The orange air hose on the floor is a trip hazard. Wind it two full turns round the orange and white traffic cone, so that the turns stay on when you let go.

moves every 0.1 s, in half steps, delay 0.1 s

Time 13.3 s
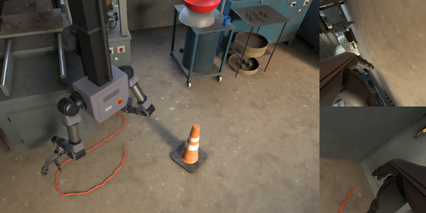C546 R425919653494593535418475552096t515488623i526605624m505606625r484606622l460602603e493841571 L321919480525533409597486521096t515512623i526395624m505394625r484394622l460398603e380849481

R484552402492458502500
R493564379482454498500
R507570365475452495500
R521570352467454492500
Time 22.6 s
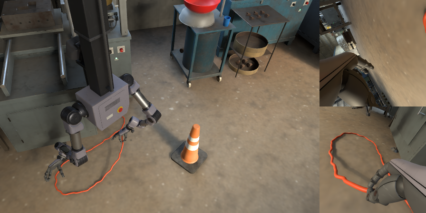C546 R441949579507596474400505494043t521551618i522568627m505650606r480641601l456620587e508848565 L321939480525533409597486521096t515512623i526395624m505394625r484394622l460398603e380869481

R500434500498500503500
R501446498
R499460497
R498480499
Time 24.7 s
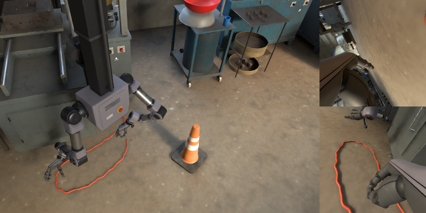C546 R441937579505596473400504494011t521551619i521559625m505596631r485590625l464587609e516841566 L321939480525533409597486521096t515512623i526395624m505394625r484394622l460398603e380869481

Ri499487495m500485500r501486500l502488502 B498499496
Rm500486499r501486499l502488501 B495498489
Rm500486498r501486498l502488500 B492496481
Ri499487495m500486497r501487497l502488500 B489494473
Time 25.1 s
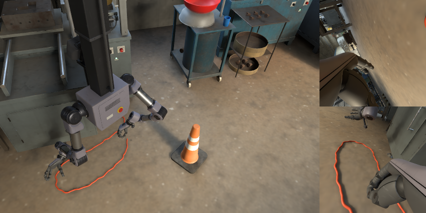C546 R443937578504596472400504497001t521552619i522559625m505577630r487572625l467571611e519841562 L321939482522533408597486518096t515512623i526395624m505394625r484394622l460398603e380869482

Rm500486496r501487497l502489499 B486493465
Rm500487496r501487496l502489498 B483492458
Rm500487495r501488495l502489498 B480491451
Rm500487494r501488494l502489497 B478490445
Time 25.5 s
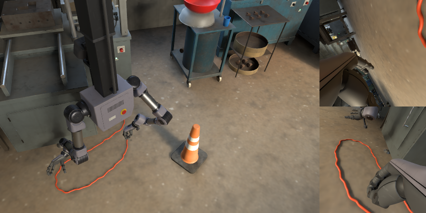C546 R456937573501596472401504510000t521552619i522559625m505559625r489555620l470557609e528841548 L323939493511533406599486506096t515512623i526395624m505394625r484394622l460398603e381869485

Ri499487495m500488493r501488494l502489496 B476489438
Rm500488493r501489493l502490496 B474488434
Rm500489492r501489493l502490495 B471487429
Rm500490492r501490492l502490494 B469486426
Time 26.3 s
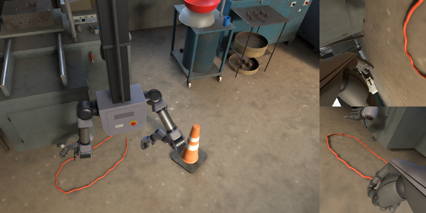C546 R493937543489596474414504552000t521552619i522559625m505531604r491528599l475531595e547841489 L338939528469533411592486463096t515512623i526395624m505394625r484394622l460398603e387869496

Rm500495492r500495492l501496495 B466485418
Rm500497493r500497493l500498496 B467486420
Rm500499495r500499495l500499497 B468486421
Rm500499495r500500495l500499497 B469486423
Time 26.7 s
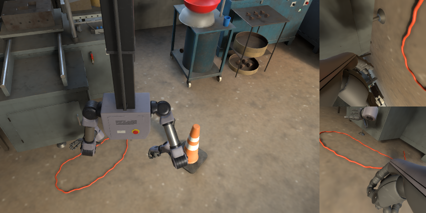C546 R507936519483596478430504571000t521552619i522559625m505526595r491523589l476527589e546841455 L353939543448533421580486442096t515512623i526395624m505394625r484394622l460398603e392869500

Rm500500495r500500496l500499497 B470486425
Rm500500495r500500496l500499497 B471487428
Rm500500495r500500496l500499497 B474488435
Rm500500495r500500496l500499497 B476489440
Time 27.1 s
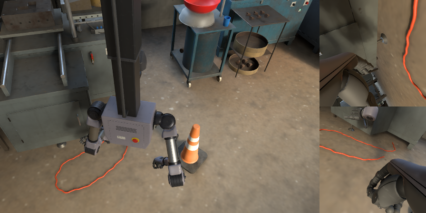C546 R513936497478596482447504585000t521552619i522559625m505527589r491523583l476525585e538841425 L369939553432533434565486426096t515512623i526395624m505394625r484394622l460398603e398869503

Rm500500495r500501496l500500497 B477490445
Rm500500495r500501496l500500497 B480491451
Rm500501495r500501496l500500497 B484492459
Rr500501496l500500497 B486493465
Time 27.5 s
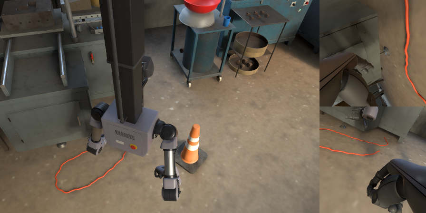C546 R515937481476596486460504592000t521552619i522559625m505528584r490524578l476525581e529841406 L380939558423533445553486417096t515512623i526395624m505394625r484394622l460398603e402869504

Rm500501496r500501496l500500497 B489495472
Rm500501495r500502497l500500497 B492496481
Rr500502497l500500497 B496498489
Rm500501496r500502497l500500497
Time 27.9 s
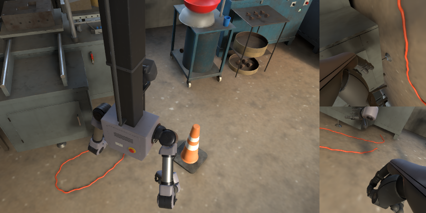C546 R515937474475596487466504594000t521552619i522559625m505529579r490526573l476525577e524841398 L386939560420533450548486413096t515512623i526395624m505394625r484394622l460398603e404869505

Rm500501496r500502496l500500497
Rm500502496r500502496l500500497
Rm500502496r500502497l500501497
Rm500502496r500502497l500501497
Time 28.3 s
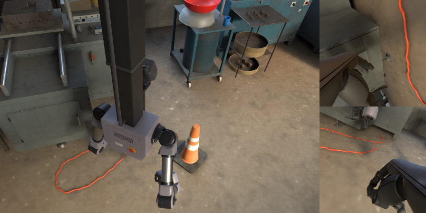C546 R515937475475596487466504594000t521552619i522559625m505531575r490529568l476525572e524841399 L386939561420533450548486413096t515512623i526395624m505394625r484394622l460398603e404869505

Rm500502496r500502497l500501497
Rm500502496r500502497l500501497
Rm500502497r500502497l500501497
Rm500502497r500502497l500501497
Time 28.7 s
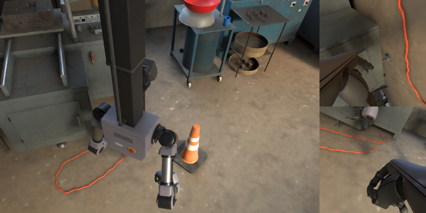C546 R515937474475596487466504594000t521552619i522559625m505534570r489531564l475527568e524841398 L386939561420533450548486413096t515512623i526395624m505394625r484394622l460398603e403869505

Rm500503497r500503497l500501497
Rt498481506i501506500m500501508r500501508l500503508
Rt500478505m500501508r500501508l500503508
Rt500478504m500502508r500501508l500503508
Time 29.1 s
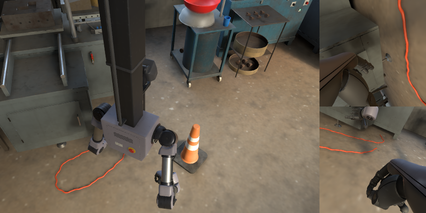C546 R515937474475596487466504594000t520539623i522563625m505536575r489533569l475529573e524841398 L386939560420533450548486413096t515512623i526395624m505394625r484394622l460398603e403869505

Rt499480501i501508500m500503508r500502508l499504508
Rt498486501i501508500m500503508r500502508l499504507
Ri501509500m500503508r500503508l499505507
Rm500504508r500504508l499505507
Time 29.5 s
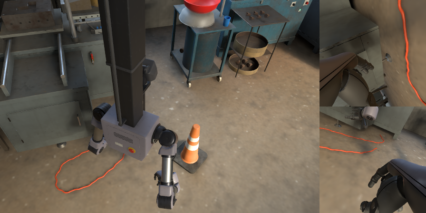C546 R515937474475596487466504594022t519519625i523573625m505540584r489536579l474534582e524841398 L386939561420533450548486413096t515512623i526395624m505394625r484394622l460398603e404869505

Rm500505508r500504508l499506507
Rt500499500m500505508r500505508l499506507
Rm500506508r500505508l499507506
Rm500506508r500506508l499507506
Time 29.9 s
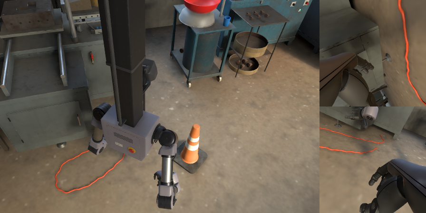C546 R515937474475596487466504594028t519518625i523575625m505546595r489542589l473542591e524841398 L386939561420533450548486413096t515512623i526395624m505394625r484394622l460398603e404869505

Rm500507508r500506507l498508506
Rm500508507r500507507l498508505
R500506500m500508507r499508507l498509505 L497500498
R502524504499496497500m500509506r499508507l498509504 L487498487498500503500
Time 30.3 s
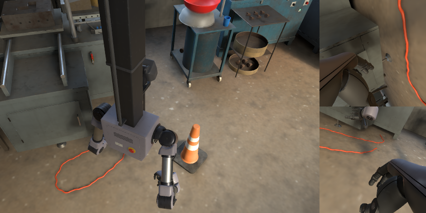C546 R515937474475596487466504594033t519518625i523575625m505556605r488550599l471553599e524842399 L386939560420533450548486413096t515512623i526395624m505394625r484394622l460398603e403869505

R503544507498492496500m500509506r499509506l498509504 L474496475497502505500
R499562509498490496500m500510506r499509506l498510503 L463494465493502507500
R493574514498488496500m500510505r499510505l498510502 L455492455492502509500
R485584522497484498500m500511504r499510505l498510502 L448488448490502510500
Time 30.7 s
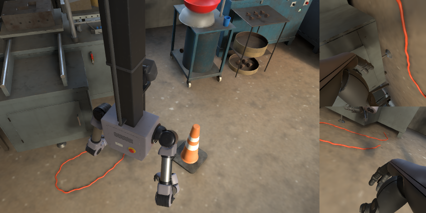C546 R515950476479596484460506591039t519518625i523575625m505568613r488562607l468565603e521850407 L378937553418527450547484413096t515512623i526395624m505394625r484394622l460398603e398867500

R481584528498480499500m500511504r499510504l498510501 L448486445490502510500
R473572533499480502500m500511503r499511503l498511501 L452486450490502510500
R473556530501484503500m500512503r499511503l498511500 L460486459492502509500
R476538525501488503500m500512502r499511502l498511499 L473490469493502507500
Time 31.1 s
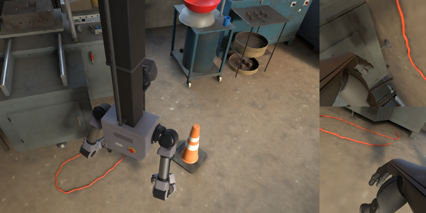C546 R509966482480596481447506585047t519518625i523575625m505583618r486577612l465580605e518861423 L368934542415518450547482414096t515512623i526395624m505394625r484394622l460398603e391862493

R482524516501490503500m500512501r499512501l498511498 L480492477
R492512509m500513500r499512501l498511498
Rm500513500r499512500l498511497 L498500496499500502500
Rm500513499r499512499l498510496
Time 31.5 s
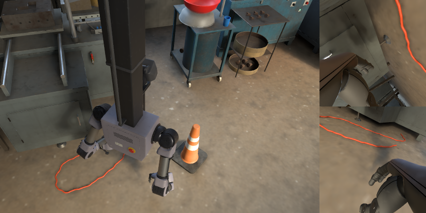C546 R507969485480596480443505582055t519518625i523575625m505600619r485592614l462594602e517863427 L365933539415515450547481414096t515512623i526395624m505394625r484394622l460398603e389861491

Rm500513498r499512499l498510496
Rm500513497r499512498l498510495
Rm500511498r499511498l498509495
Rm500508499r499509498l498507496 B502501503
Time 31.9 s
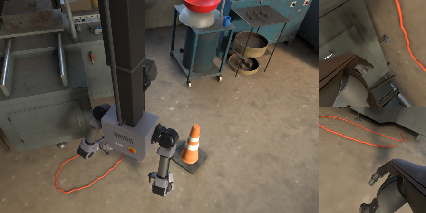C546 R507969485480596480444505582064t519518625i523575625m505617616r484608612l459607596e517863427 L365933539415515450547481414096t515512623i526395624m505394625r484394622l460398603e389861491

Rm500506500r499507499 B507503511
Rm500505500r500505500l499503498 B513507521
Rm500505499r500504500l499503498 B519511531
Rm500505499r500504500 B524514540
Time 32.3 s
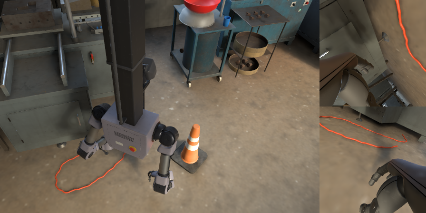C546 R507969491481596479439505579067t519518625i523575625m505624616r483616611l458612593e520863436 L362933537418514445552481417096t515512623i526395624m505394625r484394622l460398603e389861492

Rm500505499r500504499l500502499 B529516549
Rm500504500r500504499l500502499 B534519557
Rm500504499r500504499l500502499 B538522562
Rm500504499r500504500l500502499 B541524568
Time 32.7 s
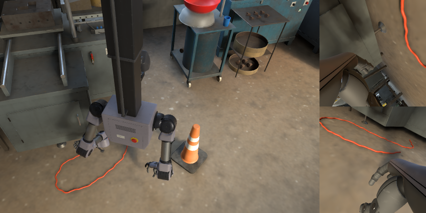C546 R502969514485596476427505568070t519518625i523575625m505631615r482621610l457615591e525863461 L352933536428515432565481427096t515512623i526395624m505394625r484394622l460398603e386861495

Rm500504499r500504500l500502499 B544526574
Rm500504499r500504499l499502498 B546528578
Rm500504499r500505498l499503498 B547528579
Rm500504499r500505498 B546528579
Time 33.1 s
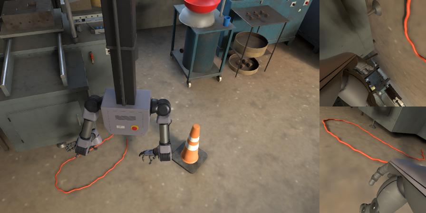C546 R490969545491596473413505549073t519518625i523575625m505636613r482627609l457619589e524863497 L338933530446515417580481444096t515512623i526395624m505394625r484394622l460398603e382861497

R499500494m500504498r500504498l500502498 B546528579
Rm500504498r500504498 B545527577
Rm500504498r500504498 B545527576
Rm500504498 B543526572
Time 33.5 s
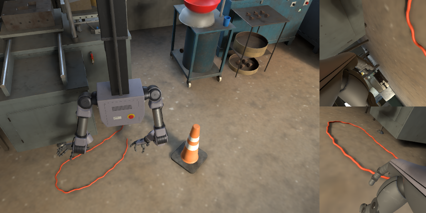C546 R471969569498596472404505527076t519518625i523575625m505642611r481633606l456620587e516863532 L327933520467515407591481464096t515512623i526395624m505394625r484394622l460398603e377861499

Rm500504498r500503499 B539523565
Rm500504498r500503498 B535520559
Rm500504497r500503498 B530517551
Rt500501500m500503497r500504497 L507500493500500500500 B526514542
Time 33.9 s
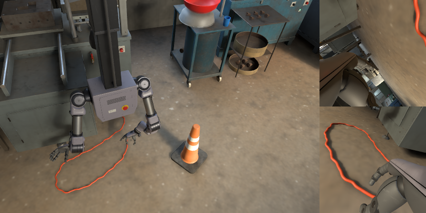C546 R452969586502596472401505509079t519518625i523575625m505647608r481637604l456621587e503863557 L319933512484515402596481481096t515512623i526395624m505394625r484394622l460398603e372861499

B521511534
Rr500503498 B514508524
Rt500499500 B508505514
Rr500501499
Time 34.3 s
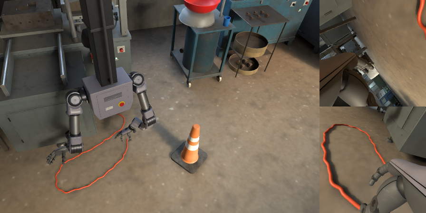C546 R442969592505596472400505501079t519518625i523575625m505649606r480641601l456621587e496863567 L316933508492515401598481489096t515512623i526395624m505394625r484394622l460398603e371861499

hold
hold
hold
hold
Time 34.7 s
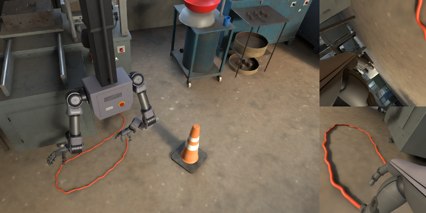C546 R444969591505596472400505501080t519517625i523575625m505649606r480641601l456621587e496863567 L318933507492515401598481489096t515512623i526395624m505394625r484394622l460398603e371861499

hold
hold
hold
Rt500501500
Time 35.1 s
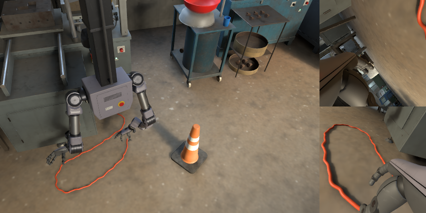C546 R443969592505596472400505501080t519517625i523575625m505649606r480641601l456621587e496863567 L317933507492515401598481489096t515512623i526395624m505394625r484394622l460398603e371861499

hold
R501506503500502500500
R505524503500510500500
R512544503500520500500
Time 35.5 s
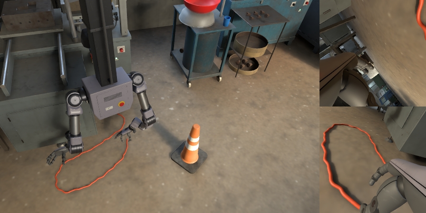C546 R444972592504596472400505505079t519518625i523575625m505649606r480641601l456621587e496864568 L317933507492515401598481489096t515512623i526395624m505394625r484394622l460398603e371861499

R517558504500524500500
R517564504502522501500
R512564503503516499500
R505554503501508498500
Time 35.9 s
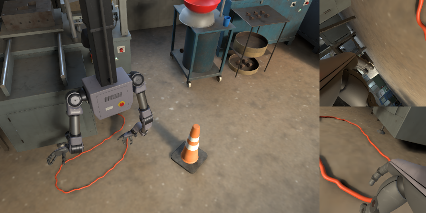C546 R447985593499596472402505520079t519518625i523575625m505649606r480641601l456621587e488868575 L318933507492515401598481489096t515512623i526395624m505394625r484394622l460398603e371861499

R501542503
R500530500501500498500
R503520499
R503514499
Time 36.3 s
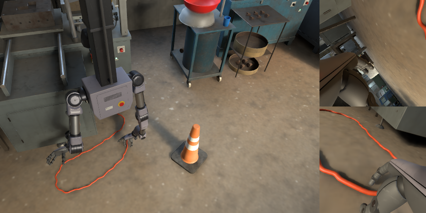C546 R447992593499596472402505522079t519518625i523575625m505649606r480641601l456621587e481870584 L317933507492515401598481489096t515512623i526395624m505394625r484394622l460398603e371861499

hold
hold
hold
hold
Rt501490499i499493500
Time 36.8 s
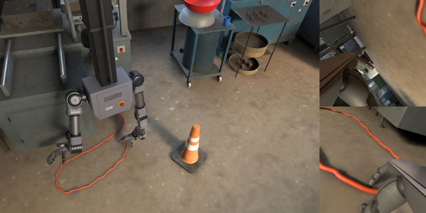C546 R447993593499596472402505521079t519518625i523575625m505649606r480641601l456621587e480871585 L317933507492515401598481489096t515512623i526395624m505394625r484394622l460398603e371861499

Rt500505499i499491499
Rt500526497i499487497
Rt500526497i499487496
Rt502526495i499487496
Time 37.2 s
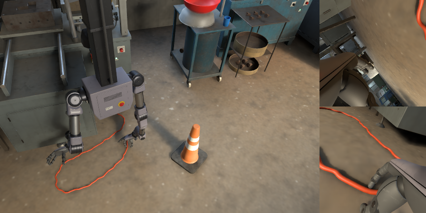C546 R447993593499596472402505521060t519531623i522563623m505649606r480641601l456621587e480871585 L317933507492515401598481489096t515512623i526395624m505394625r484394622l460398603e371861499

Rt503522493i499488495
Ri499488495
Rt502515495i499488495
hold
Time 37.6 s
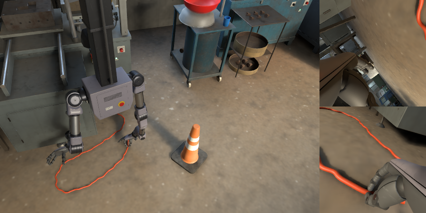C546 R448993593499596472402505521047t519542623i522560623m505649606r480641601l456621587e480871585 L318933507492515401598481489096t515512623i526395624m505394625r484394622l460398603e371861499

Ri499488495
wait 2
R498494499
R498486499
R498478499
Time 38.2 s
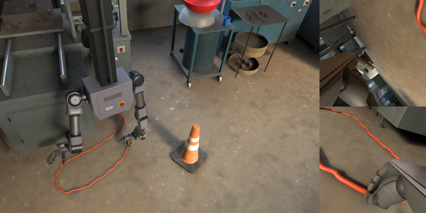C546 R447992593499596472402505521047t519543623i522560623m505649606r480641601l456621587e482870582 L317933507492515401598481489096t515512623i526395624m505394625r484394622l460398603e371861499

R501470498499502502500
R503460499
R502450501
R500440500
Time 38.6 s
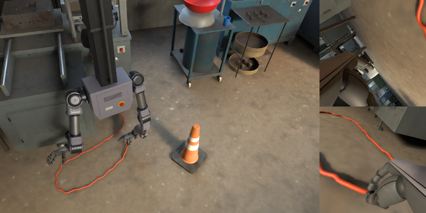C546 R448984593499596472403505522047t519543623i522560623m505649606r480641601l456621587e490867573 L317933507492515401598481489096t515512623i526395624m505394625r484394622l460398603e371861499

R500436500500500500500
R500432500
R499430502
R499424502
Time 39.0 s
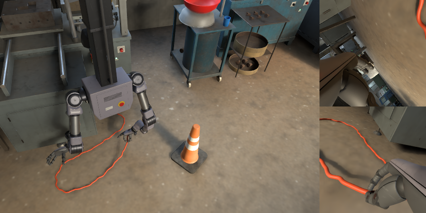C546 R447970593499596472403506522046t519543623i522560623m505649606r480641601l456621587e500860563 L317933507492515401598481489096t515512623i526395624m505394625r484394622l460398603e371861499

R502416501
R502416501
R500416500
R500424500
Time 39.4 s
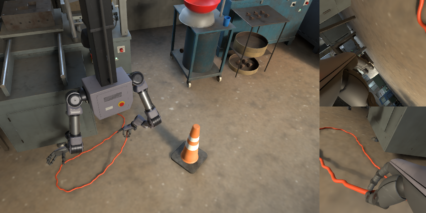C546 R447951593499596472403505522046t519543623i522560623m505649606r480641601l456621587e510852557 L317933507492515401598481489096t515512623i526395624m505394625r484394622l460398603e371861499

R500434500501498503500
R498448499
R498460499499500502500
R498478499
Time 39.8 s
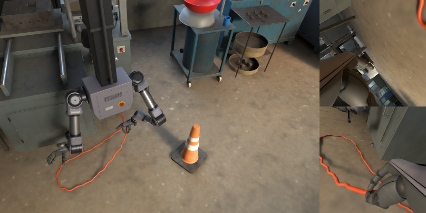C546 R447938593498596473402504521046t519544623i522560623m505649606r480641601l456621587e516847555 L317933507492515401598481489096t515512623i526395624m505394625r484394622l460398603e371861499

R500494500499500502500
hold
hold
Ri499494500m500492507r501493506l501497504
